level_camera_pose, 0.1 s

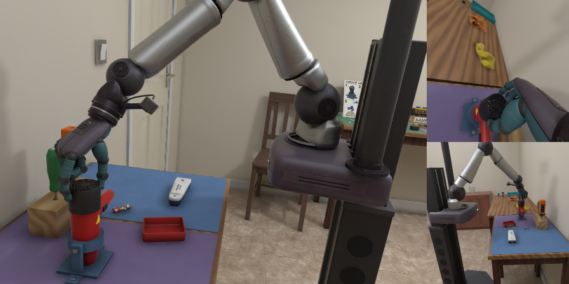R -224 294 595, 2 100 1, -60 2 -80, 36, tips 14 12 124, 16 81 125, 6 45 62, -10 43 56, -22 42 51. Base. Camera 463, 3 29 96, 100 -9 0
R444573399502600501440502420036t500500500i500500500m500500500r500500500l500500500 B500500500

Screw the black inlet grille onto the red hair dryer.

R444574399501600500411501454021t502517498i501484498
